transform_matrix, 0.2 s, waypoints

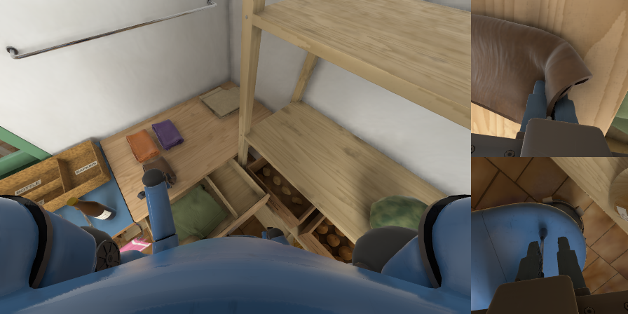R 209 -194 512, 10 0 -100, 0 -100 0, 21. L 422 360 824, 30 23 -93, -74 -56 -38, 12. Base. Head 0 58. Camera 99 0 1592, 53 0 -85, 0 -100 0
right matrix: 0.995 -0.001 0.099 0.209 -0.001 -1.000 0.002 -0.194 0.099 -0.002 -0.995 0.512; gripper: 0.021
left matrix: 0.604 -0.739 0.298 0.422 -0.797 -0.559 0.228 0.360 -0.002 -0.375 -0.927 0.824; gripper: 0.012
base: 0.000 0.000 0.000
head: -0.001 1.012

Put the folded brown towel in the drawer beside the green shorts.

right matrix: 0.995 0.000 0.104 0.208 0.000 -1.000 0.005 -0.194 0.104 -0.005 -0.995 0.512
left matrix: 0.604 -0.707 0.367 0.423 -0.797 -0.538 0.276 0.362 0.002 -0.459 -0.888 0.856; gripper: 0.007
base: 0.000 0.000 -0.001
head: -0.005 1.011
